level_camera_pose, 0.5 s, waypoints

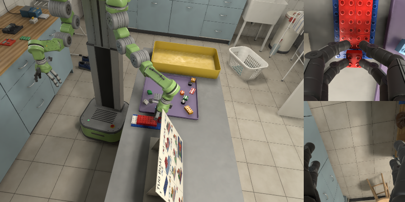R -608 937 1047, 0 100 0, 97 0 -24, 126, tips 18 -74 147, 18 74 147, -18 74 147, -18 -74 147. L 118 977 822, -17 98 2, 9 0 100, 13, tips 18 15 147, 18 -14 147, -18 -17 147, -18 17 147. Base. Camera 1044, 6 71 70, 100 -8 0
R348734512500600500597500476126t500500500i500500500m500500500r500500500 L529744455483598502509500600013t500500500i500500500m500500500r500500500 B500500500

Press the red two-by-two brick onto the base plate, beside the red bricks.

L529748455486599501509500600013m500516494r500485494
